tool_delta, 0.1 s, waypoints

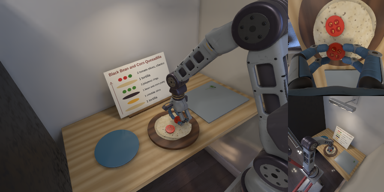R 98 629 648, 1 100 0, -49 0 87, 32, tips 18 -25 131, 18 24 131, -18 23 131, -18 -23 131. Camera 698, -8 57 82, 99 14 0

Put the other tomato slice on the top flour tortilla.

R506499530500501500485t500501499i500497499m500497499r500502499
